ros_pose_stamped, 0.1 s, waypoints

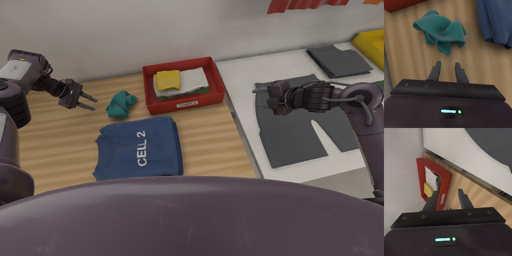R 507 -263 200, 58 41 -71, -58 -41 -71, 50. L 563 481 81, 12 -43 -89, -98 6 -16, 35. Base. Head 0 62. Camera 121 0 677, 47 0 -89, 0 -100 0
right_pose: {position: {x: 0.5071, y: -0.2630, z: 0.2000}, orientation: {x: -0.820, y: 0.425, z: -0.175, w: 0.340}}
right_gripper: {position: 0.0496}
left_pose: {position: {x: 0.5631, y: 0.4806, z: 0.0809}, orientation: {x: 0.654, y: -0.720, z: 0.208, w: 0.103}}
left_gripper: {position: 0.0347}
base: {forward: 0.0000, left: 0.0000, turn_left: 0.000}
head: {pan: 0.001, tilt: 1.082}

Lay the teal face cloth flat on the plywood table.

right_pose: {position: {x: 0.5064, y: -0.2627, z: 0.2003}, orientation: {x: -0.822, y: 0.423, z: -0.175, w: 0.339}}
left_pose: {position: {x: 0.5575, y: 0.4836, z: 0.0752}, orientation: {x: 0.659, y: -0.711, z: 0.215, w: 0.122}}
base: {forward: 0.0002, left: -0.0006, turn_left: 0.000}
head: {pan: 0.001, tilt: 1.072}
